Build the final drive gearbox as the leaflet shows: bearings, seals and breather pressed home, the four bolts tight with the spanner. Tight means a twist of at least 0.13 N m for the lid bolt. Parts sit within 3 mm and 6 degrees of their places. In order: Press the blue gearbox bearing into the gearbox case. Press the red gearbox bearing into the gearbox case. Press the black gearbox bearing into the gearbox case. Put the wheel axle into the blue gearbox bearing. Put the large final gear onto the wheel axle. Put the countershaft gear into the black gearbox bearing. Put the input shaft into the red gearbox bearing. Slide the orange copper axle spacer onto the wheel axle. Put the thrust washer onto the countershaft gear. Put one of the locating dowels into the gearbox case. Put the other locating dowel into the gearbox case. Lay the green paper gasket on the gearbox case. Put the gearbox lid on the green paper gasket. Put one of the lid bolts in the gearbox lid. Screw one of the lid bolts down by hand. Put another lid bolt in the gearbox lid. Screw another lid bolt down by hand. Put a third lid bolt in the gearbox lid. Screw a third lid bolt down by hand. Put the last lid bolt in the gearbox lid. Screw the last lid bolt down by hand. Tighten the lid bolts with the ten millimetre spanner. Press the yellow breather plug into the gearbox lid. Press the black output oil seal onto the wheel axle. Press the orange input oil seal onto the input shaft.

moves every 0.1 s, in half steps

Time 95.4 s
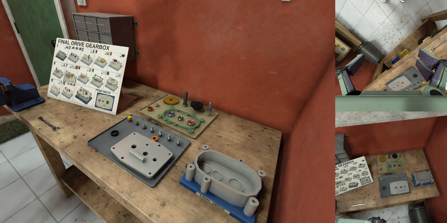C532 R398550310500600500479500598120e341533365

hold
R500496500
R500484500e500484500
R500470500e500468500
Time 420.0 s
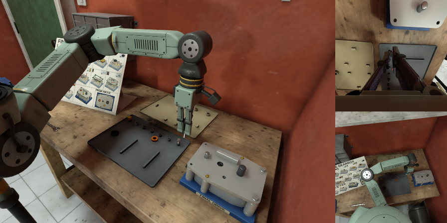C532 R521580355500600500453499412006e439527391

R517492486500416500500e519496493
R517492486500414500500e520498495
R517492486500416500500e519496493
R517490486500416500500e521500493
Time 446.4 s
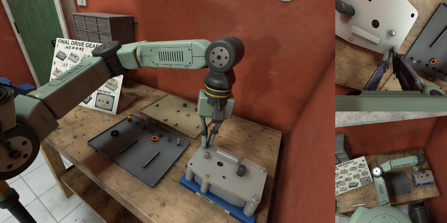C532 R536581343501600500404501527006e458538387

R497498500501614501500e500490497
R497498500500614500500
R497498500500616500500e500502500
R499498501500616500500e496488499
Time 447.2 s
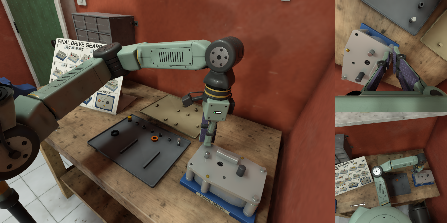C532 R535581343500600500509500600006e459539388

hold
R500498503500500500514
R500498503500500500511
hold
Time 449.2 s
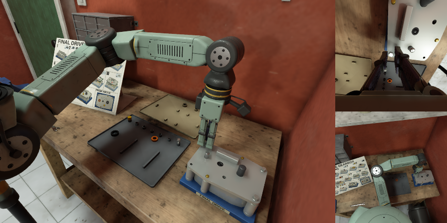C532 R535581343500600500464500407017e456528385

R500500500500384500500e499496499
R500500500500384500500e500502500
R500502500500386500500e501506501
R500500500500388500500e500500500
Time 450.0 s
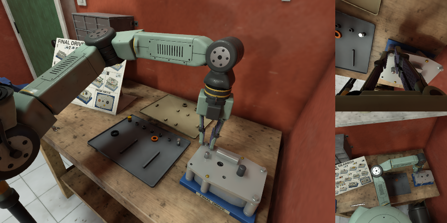C532 R535581343500600500598500482017e456528385

R500500500500386500500
R500500500500394500500
R500500500501434501500
R500500500499476501483
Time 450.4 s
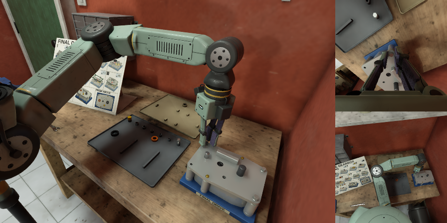C532 R535581343500600500591500542017e455524384

hold
R500500500500500500500
hold
hold
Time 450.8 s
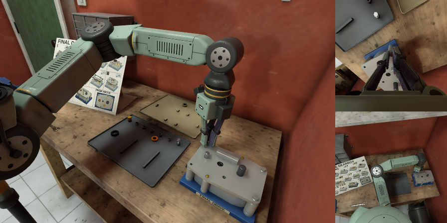C532 R535581343500600500590500543007e455524384

hold
hold
hold
R501500501500508500500
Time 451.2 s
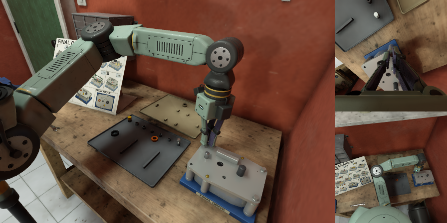C532 R535581343500600500591500542006e455524384

R501500501500544500500e504520507
R501500501500584497500
R501500501500602497500
R503500500500604500500
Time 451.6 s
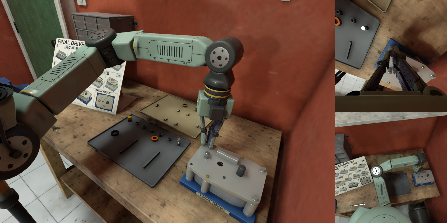C532 R535581343500600500598500482006e456529386

R501500499500604500500
R501500499499604499500
R501500499499604499500e510536507
R501500499499606499500
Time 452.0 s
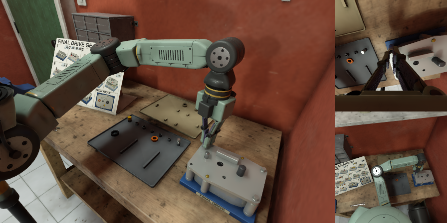C532 R535581343499600500557501418006e458535387

R501498499499606499500
R500498497499606499500e497494500
R500498497499604499500
R500498497499602499500
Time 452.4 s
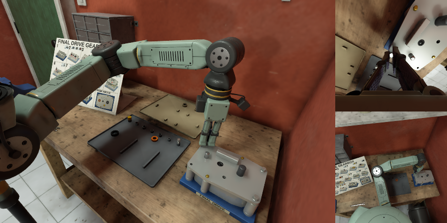C532 R535581343500600500481500402006e458537387

R499498499500604500500e497496500
R497498497500604500500e494490500
R497498497500604500500
R497498497500604500500e497494500
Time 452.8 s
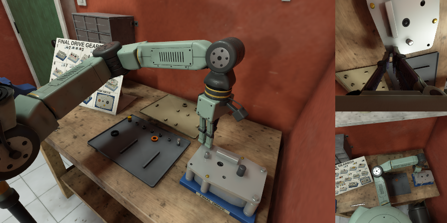C532 R535581343500600500417500444006e459538387

R497498497500604500500
R496498499500598500500e501508501
R497498500499560501500
R497498500499522501500
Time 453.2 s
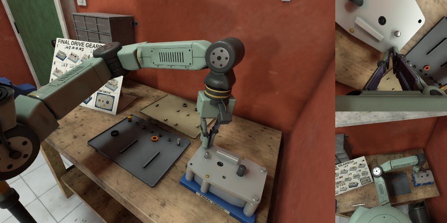C532 R536581343500600500400500497006e459538387

hold
hold
R497498500500526500500e497494500
R497498500500552500500e494480497
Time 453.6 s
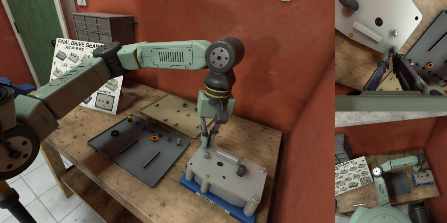C532 R536581343501600500401501511006e459538387

R497498500500562500500
R497498500501564501500
R497498500501564501500
R497498500500560500500
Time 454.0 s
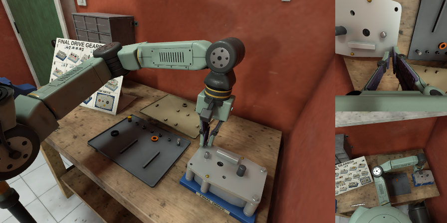C532 R536581343500600500416500555006e459538387

R497498500500546500500
R496498501500530500500e497494500
R497498503500522500500e493482498
R500500500500492500500e503506500
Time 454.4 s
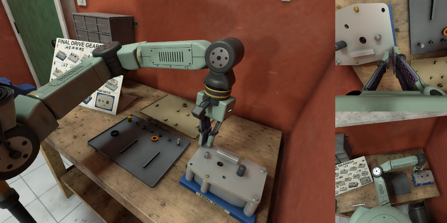C532 R535581343501600500430501571006e458538387

hold
hold
hold
hold
R500500500500498500515
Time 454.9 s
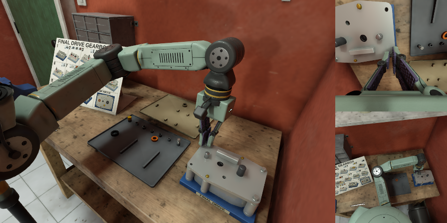C532 R535581343501600500425501566006e459540388

R500500500500500500511
hold
hold
hold
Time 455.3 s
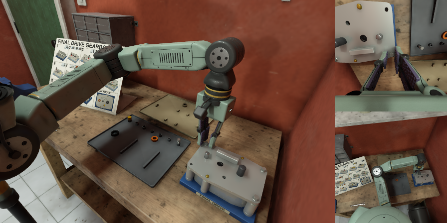C532 R535581343501600500425501567017e459540388

hold
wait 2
R499482501500498500500e492474497
R493466507500494500500e483452494
R473476521500482500500e465464506
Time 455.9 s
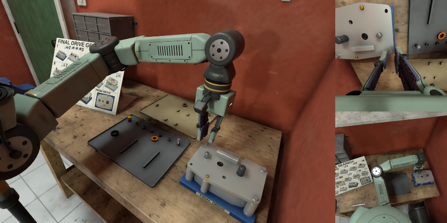C532 R534577344501600500423500563017e457534387

R455498537500468500500e444486520
R444520551499452501500
R437532555499442501500
R442532550499446501500
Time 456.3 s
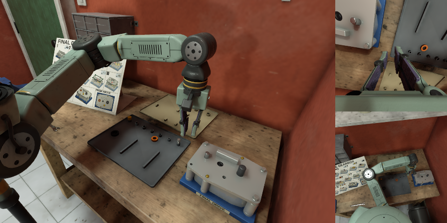C532 R521582355500600500405501531017e442533392

R453528540500458503500
R470530526501472501500
R487528510
R497518503500498500500
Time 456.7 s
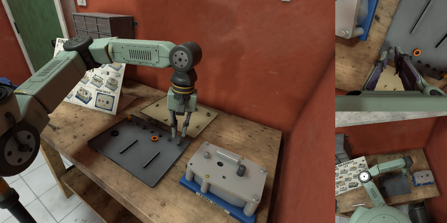C532 R516588359500600500401500515017e433535395

hold
R500500500
hold
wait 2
R501514499
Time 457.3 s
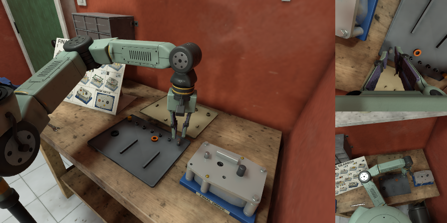C532 R516588359500600500401500514017e433536395

R504526499
R503528500
R500522500
R500512500
